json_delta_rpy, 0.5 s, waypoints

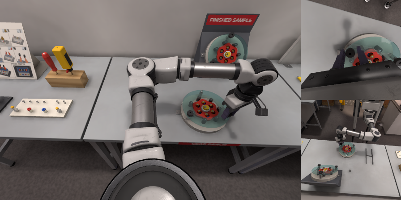R 586 -314 69, -1 0 -100, -45 89 0, 36. Base. Head 3 50. Camera 247 4 555, 64 3 -77, 5 -100 0

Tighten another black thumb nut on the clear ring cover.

{"arm": {"rotation": {"roll": 0.4, "pitch": -0.4, "yaw": 65.7}}}
